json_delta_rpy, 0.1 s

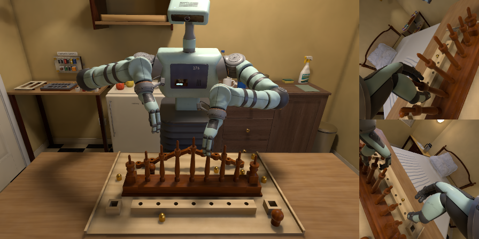R 534 -140 279, 0 0 -100, 94 34 0, 35, tips 13 16 105, 20 63 106, 5 63 106. L 534 52 186, 1 3 -100, -94 34 0, 30, tips 13 -18 104, 20 -60 105, 6 -61 105. Base. Camera 1186 -63 611, -91 1 -42, 1 100 1

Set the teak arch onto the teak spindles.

{"right": {"position": {"x": -2.7, "y": -0.1, "z": -1.7}, "rotation": {"roll": 0.0, "pitch": 0.1, "yaw": -0.5}, "grip": 0.45, "thumb": {"thumb_x": -0.1, "thumb_y": -1.3, "thumb_z": 0.0}, "index": {"index_x": 0.0, "index_y": 0.9, "index_z": 0.0}, "middle": {"middle_x": 0.0, "middle_y": 0.9, "middle_z": 0.0}}, "left": {"position": {"x": 0.1, "y": -0.2, "z": 2.3}, "grip": 0.42, "thumb": {"thumb_x": 0.0, "thumb_y": 1.8, "thumb_z": 0.3}, "index": {"index_x": 0.0, "index_y": -2.8, "index_z": 0.0}, "middle": {"middle_x": 0.0, "middle_y": -2.8, "middle_z": 0.1}}}
